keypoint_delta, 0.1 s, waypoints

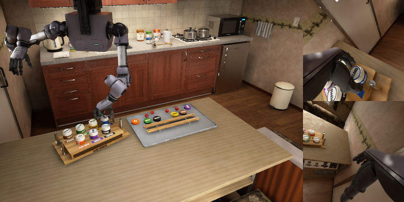R -776 482 1279, 0 100 0, -10 0 -99, 96, tips 15 -12 123, 26 105 124, 5 106 125, -16 106 122, -40 102 103. L -288 735 1150, 0 100 0, 100 0 8, 62, tips 15 -8 125, 24 -86 125, 5 -85 125, -11 -40 66, -27 -38 59. Base. Camera 1673, 0 48 88, 100 -1 0

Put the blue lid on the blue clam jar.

L500470500495500500505500501t500494500i500503500m500503499r500500500l499500500 B500500500
